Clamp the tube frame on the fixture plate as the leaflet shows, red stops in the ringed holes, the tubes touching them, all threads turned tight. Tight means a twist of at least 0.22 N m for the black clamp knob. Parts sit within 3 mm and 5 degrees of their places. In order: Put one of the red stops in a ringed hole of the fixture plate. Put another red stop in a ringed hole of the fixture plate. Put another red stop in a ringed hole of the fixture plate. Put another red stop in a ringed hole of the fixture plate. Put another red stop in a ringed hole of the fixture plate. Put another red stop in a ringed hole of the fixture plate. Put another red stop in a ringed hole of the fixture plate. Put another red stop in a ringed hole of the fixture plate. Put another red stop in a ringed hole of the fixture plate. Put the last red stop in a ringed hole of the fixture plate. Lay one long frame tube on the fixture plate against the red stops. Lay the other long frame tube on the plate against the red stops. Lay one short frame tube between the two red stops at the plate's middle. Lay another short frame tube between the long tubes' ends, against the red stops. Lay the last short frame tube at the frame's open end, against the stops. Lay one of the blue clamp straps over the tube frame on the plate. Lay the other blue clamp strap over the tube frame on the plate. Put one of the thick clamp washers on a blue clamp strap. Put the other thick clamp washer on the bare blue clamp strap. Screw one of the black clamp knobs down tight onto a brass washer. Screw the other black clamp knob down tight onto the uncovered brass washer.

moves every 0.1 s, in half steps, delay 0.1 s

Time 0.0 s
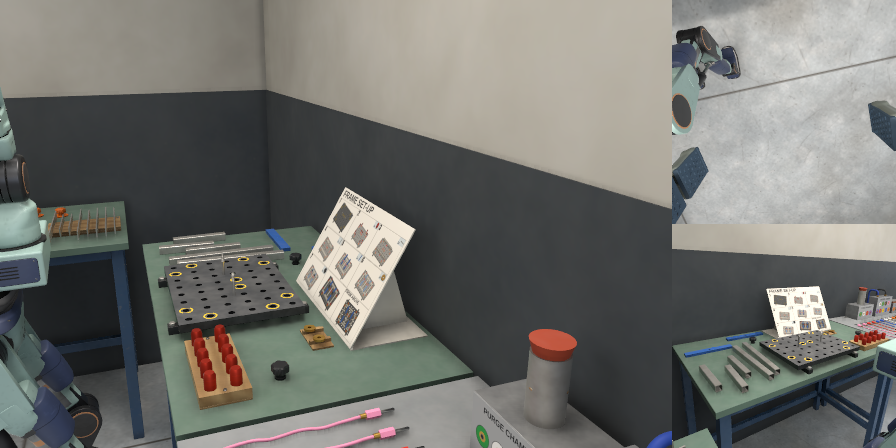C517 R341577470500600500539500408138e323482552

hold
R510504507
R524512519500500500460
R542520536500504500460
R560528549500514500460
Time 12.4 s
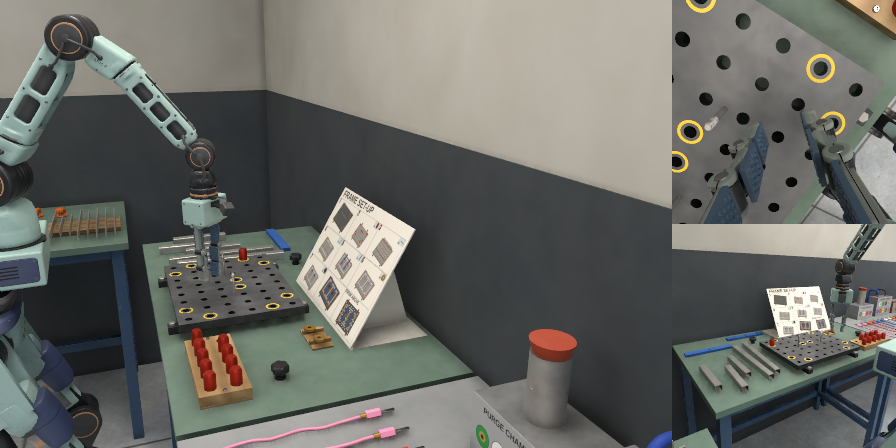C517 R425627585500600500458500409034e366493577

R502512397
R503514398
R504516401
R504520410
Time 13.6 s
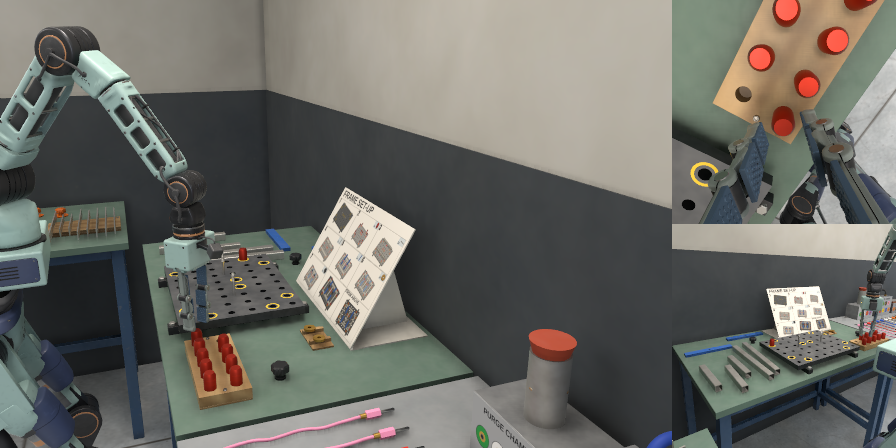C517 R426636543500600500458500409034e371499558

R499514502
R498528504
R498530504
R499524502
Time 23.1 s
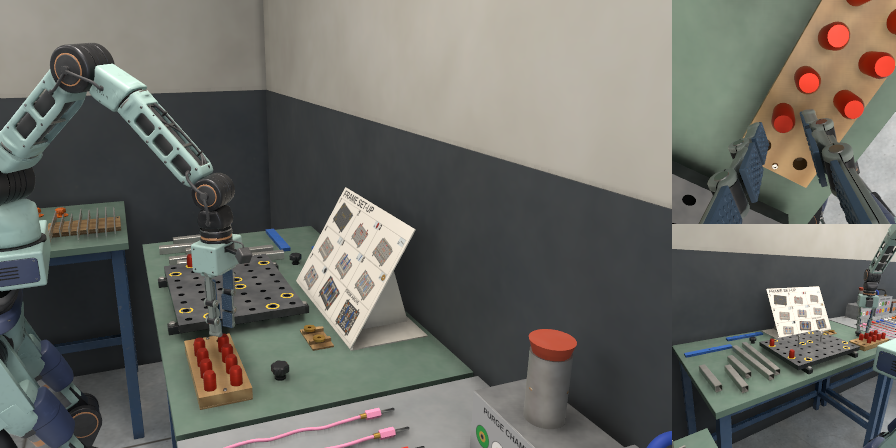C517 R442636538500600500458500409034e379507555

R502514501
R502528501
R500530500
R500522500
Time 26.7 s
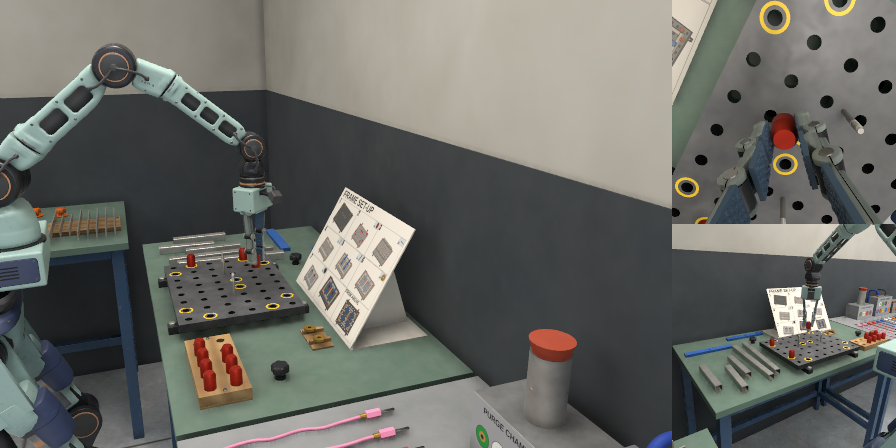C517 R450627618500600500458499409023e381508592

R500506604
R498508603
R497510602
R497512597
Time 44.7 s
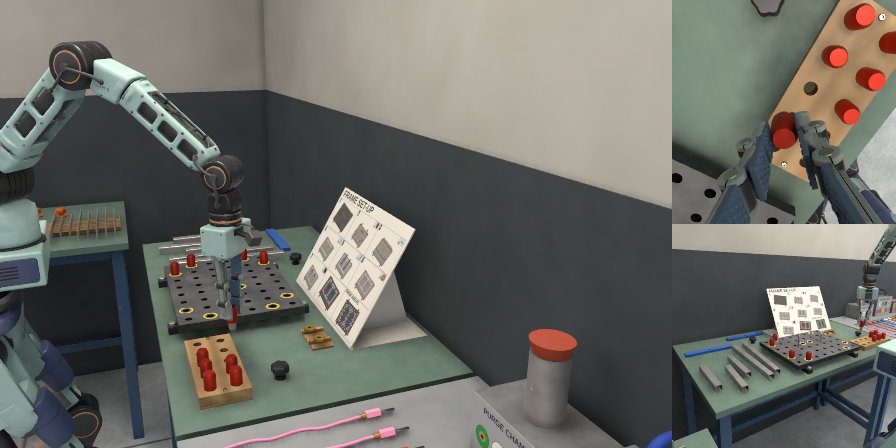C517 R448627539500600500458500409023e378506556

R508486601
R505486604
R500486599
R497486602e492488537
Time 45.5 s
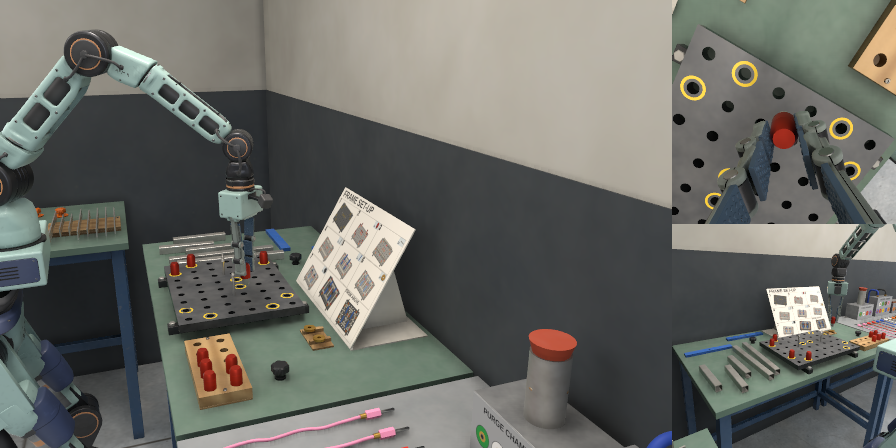C517 R447621584500600499458499409023e376501576

R478490599
R474494597
R470502597
R467510593
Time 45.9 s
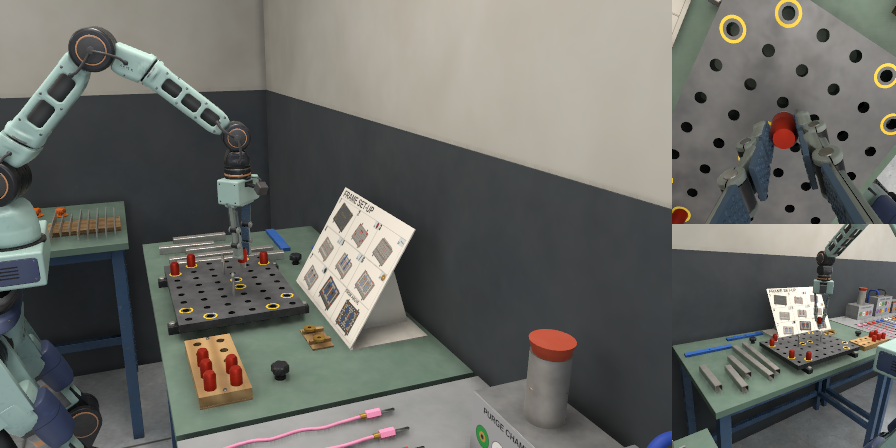C517 R442619606500600499458499409023e373499586

R466526586
R468540578
R475550557
R485550533
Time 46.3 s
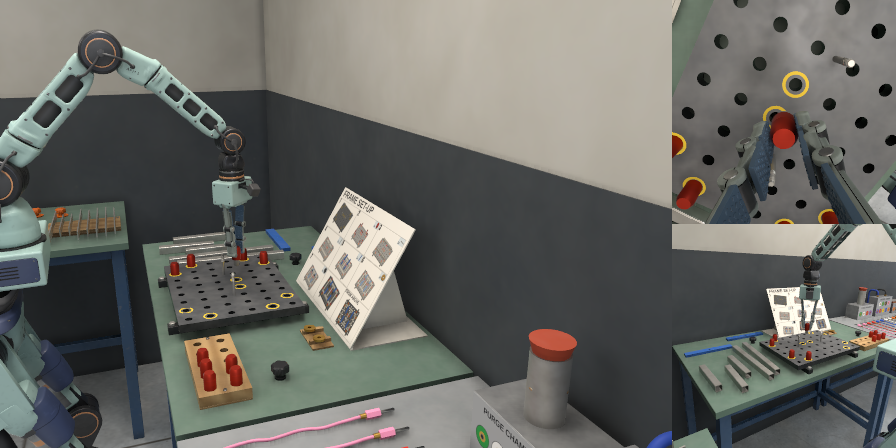C517 R435626624500600499458499409023e373500596

R493542514
R497530505
R499516502
hold
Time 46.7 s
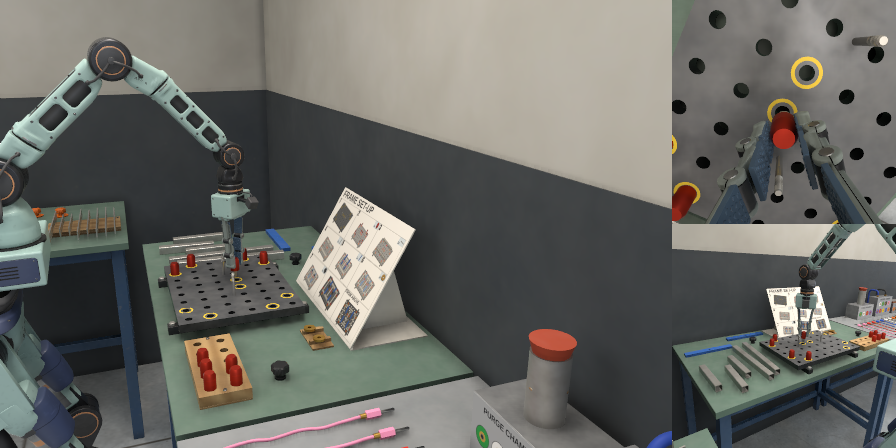C517 R433635627500600500458499409023e376504599

hold
R503502499
R503508499
R503514499
R500516500
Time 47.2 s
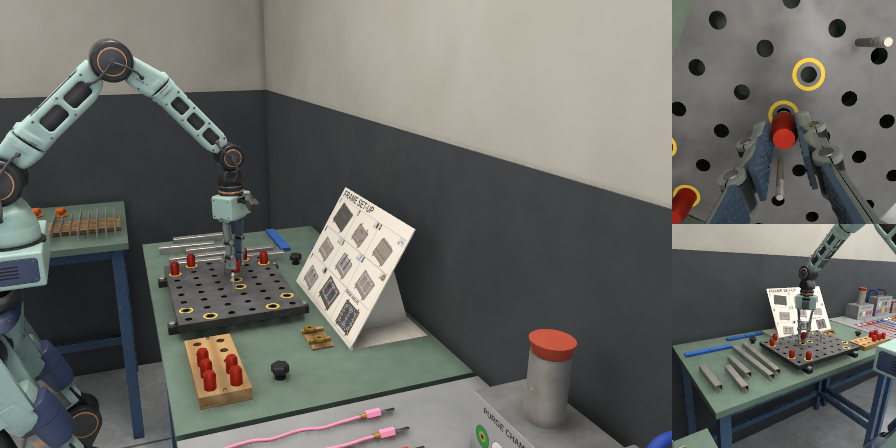C517 R434635627500600500458500409023e377505600

R500516500
R498518499
R500516500
R500512500
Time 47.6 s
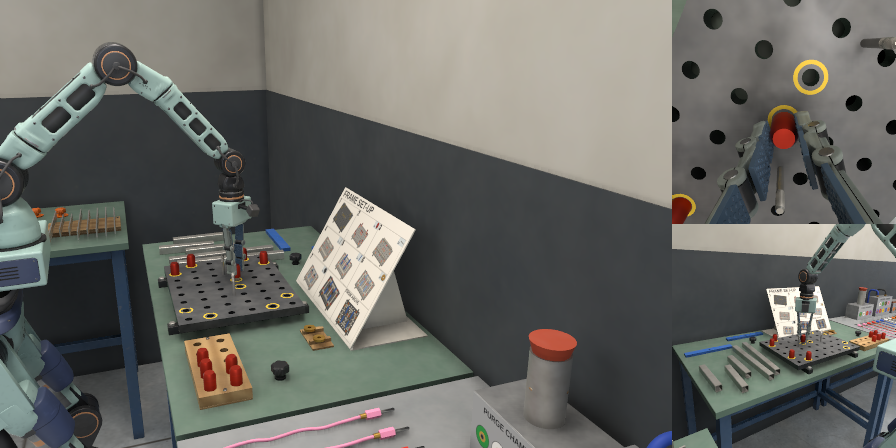C517 R434639627500600500458500409023e378507600

R500506500
hold
hold
R500500500500500500511
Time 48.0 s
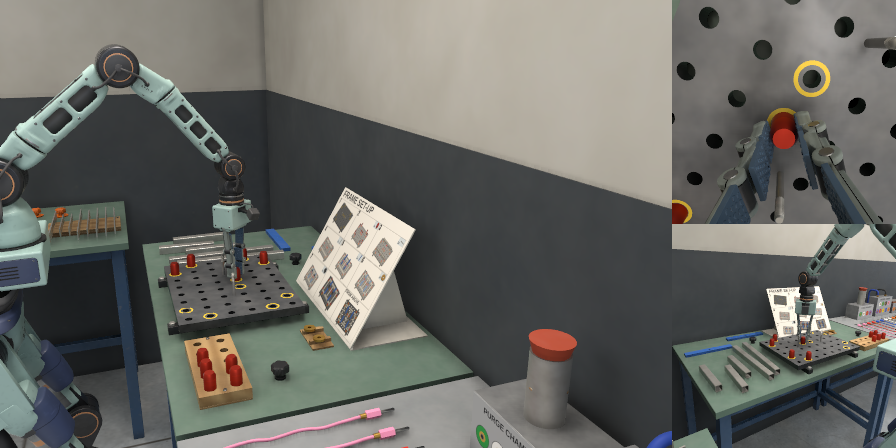C517 R434641627500600500458500409023e379508601

hold
hold
hold
R500490500
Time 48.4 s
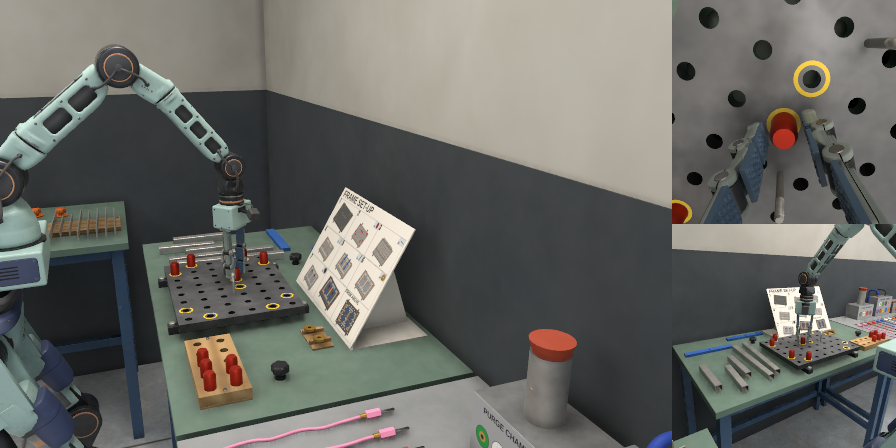C517 R434641627500600500458500409034e379508601

R500470500
R499448493
R499430479
R501430455
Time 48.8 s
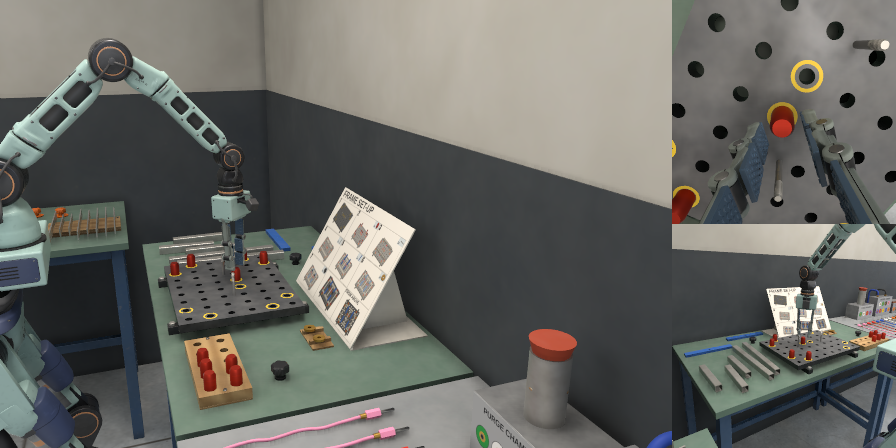C517 R434633626500600500458500409034e376505599

R500446426e475464449
R499466402
R501482394
R501494394
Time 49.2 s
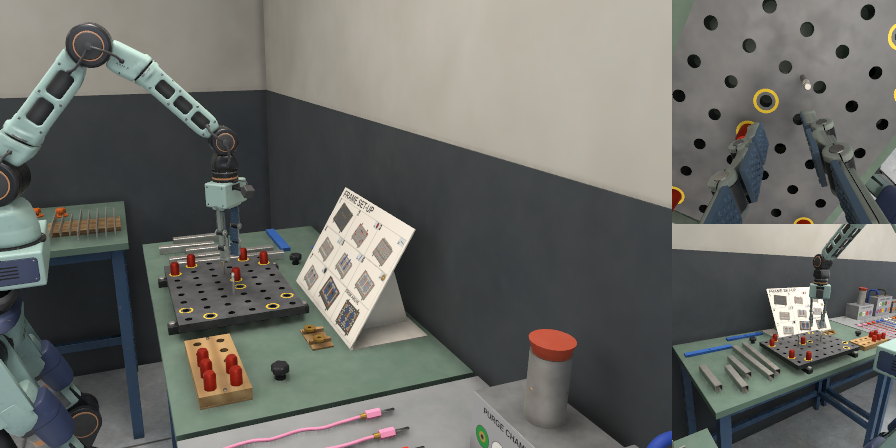C517 R434622609500600500458500409034e370497589

R502500393
R501504390
R502506393
R502508393
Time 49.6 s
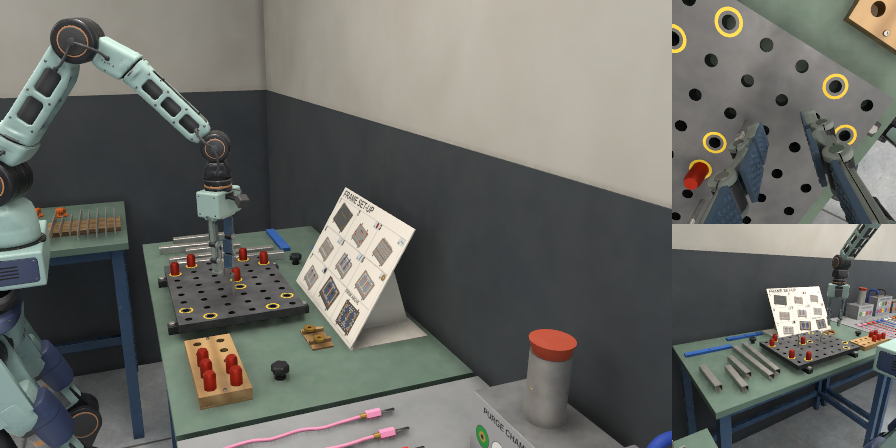C517 R434622585500600500459500409034e368495579

R499508394
R500508392
R502510393
R500512392
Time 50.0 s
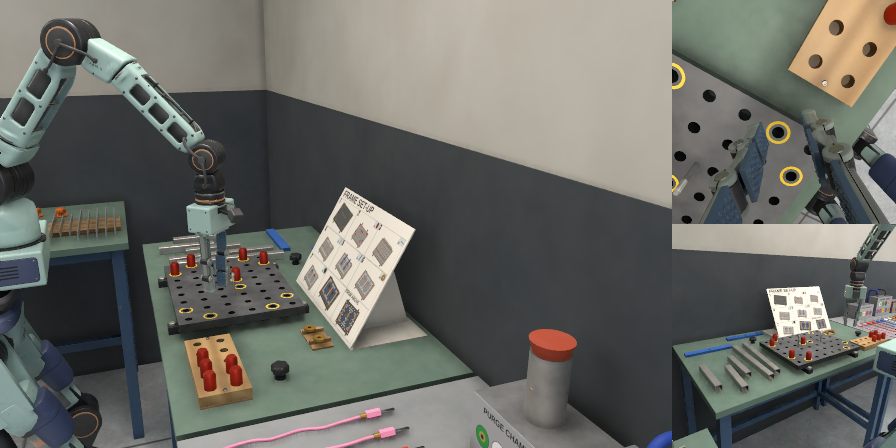C517 R434624561500600500458500409034e369495569

R500512392
R499516394
R501522399
R502526409
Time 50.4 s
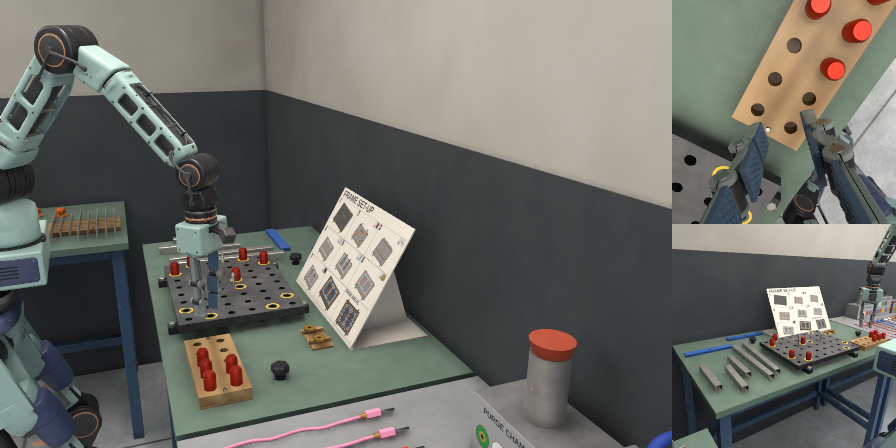C517 R434627541500600500458500409034e371499558

R501530428e510526455
R501530451
R500528470
R500520487
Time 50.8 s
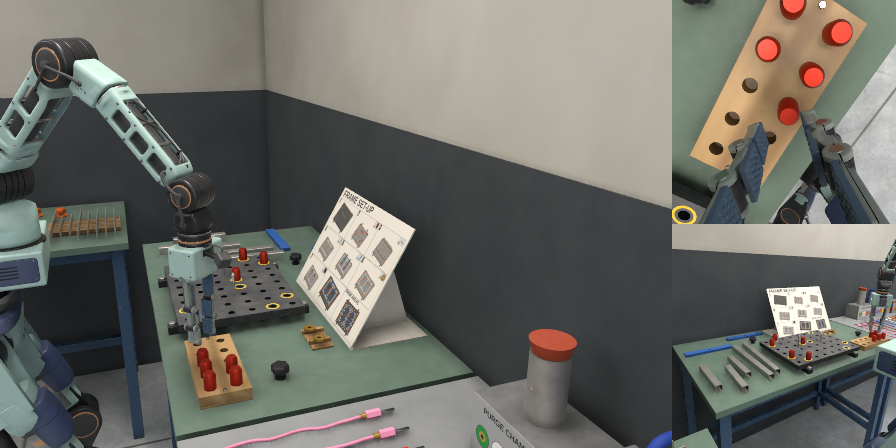C517 R434634523500600500458500409034e374505548

R500510496
hold
hold
hold
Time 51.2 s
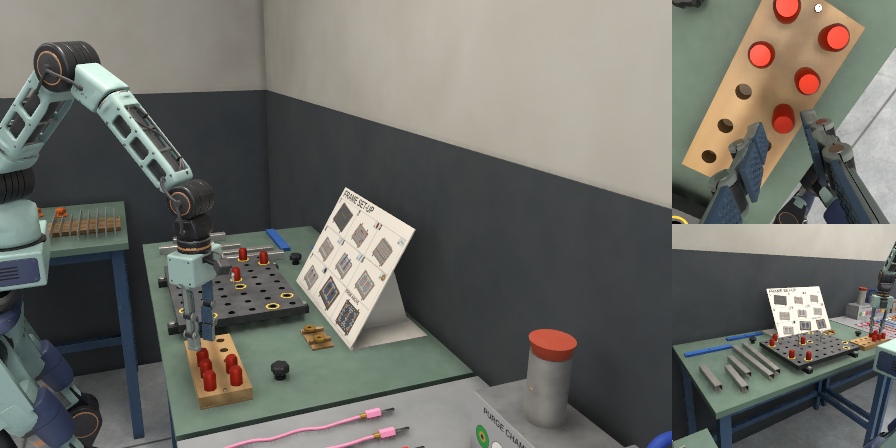C517 R434636522500600500458500409034e375506547

R500514500
R499528502
R499530502
R499524502
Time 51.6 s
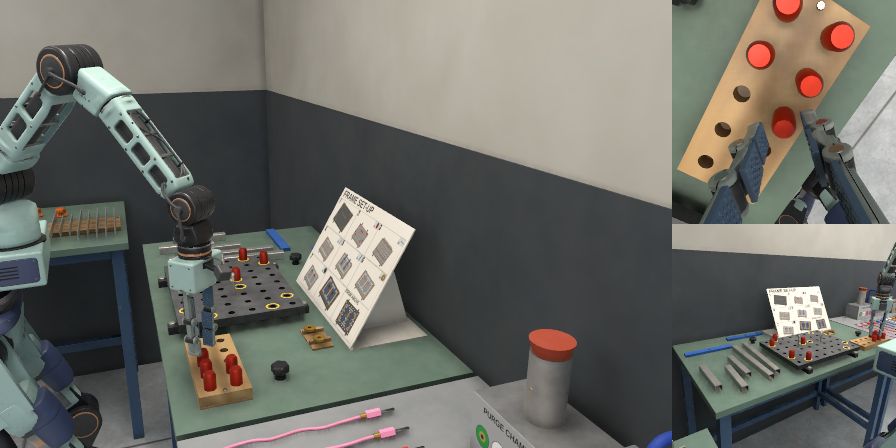C517 R434640523500600500458500409034e376508547

R500518500
R498516499
R500510500
R500506500
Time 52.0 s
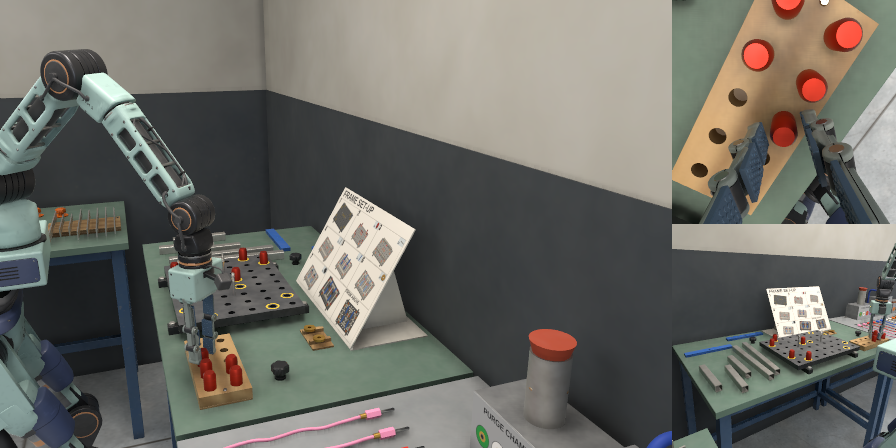C517 R434644523500600500458500409034e378510546

R500504500
hold
hold
R500500500500500500466
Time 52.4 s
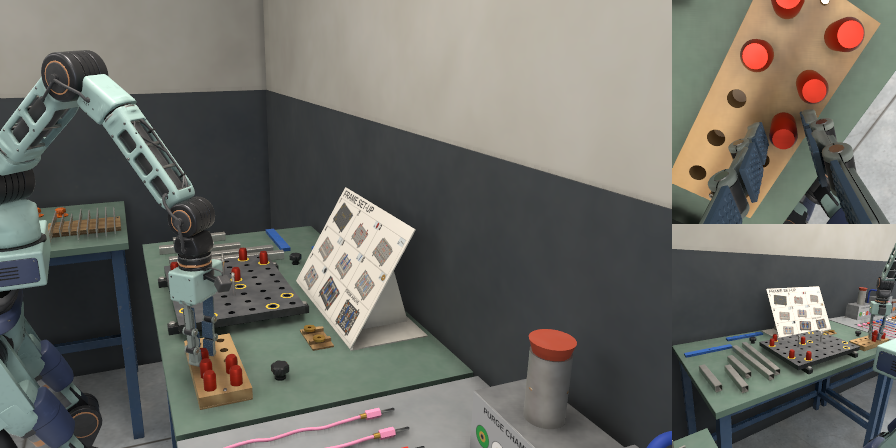C517 R434645523500600500458500409034e378511546

hold
hold
hold
hold
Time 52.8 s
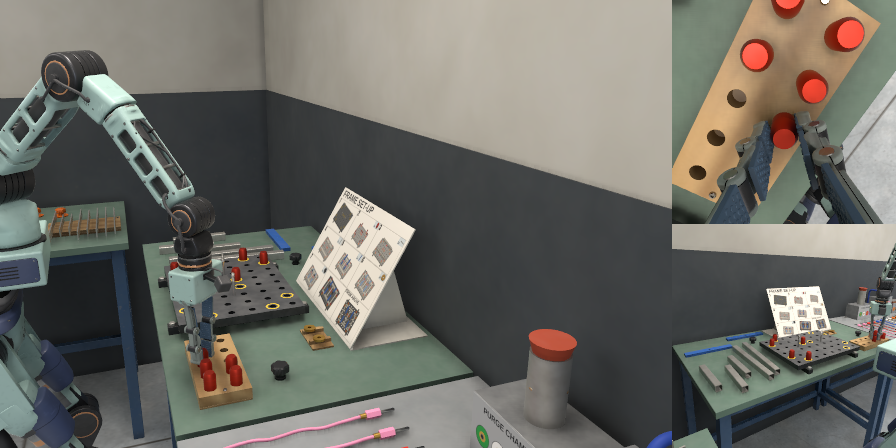C517 R434645523500600500458500409023e378511546

hold
R500480500
R499458502
R501436507
